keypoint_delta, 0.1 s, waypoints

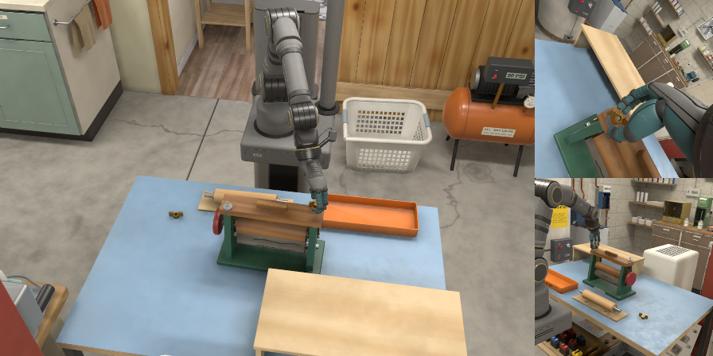R 120 953 935, 0 100 0, 23 0 -97, 34, tips 13 16 105, 20 61 106, 6 62 105. Base. Camera 2024, 0 68 73, 100 0 0

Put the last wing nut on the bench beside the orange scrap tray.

R499500499504499486497499516t500508500i500489500m500492500 B500500500
